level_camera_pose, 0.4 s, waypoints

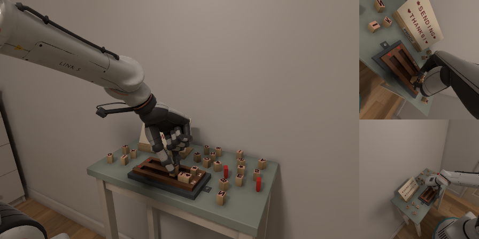R -26 352 600, 28 91 -31, 42 18 89, 6, tips 21 48 176, 22 86 178, 9 64 89, -15 61 80, -31 59 72. Base. Camera 1238, -1 33 94, 100 3 0
R494588400528591469542518589006t500500500i500500500m500500500r500500500l500500500 B500500500

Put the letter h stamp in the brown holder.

R495588399528591469543517589000t501509497i501490497l501500500
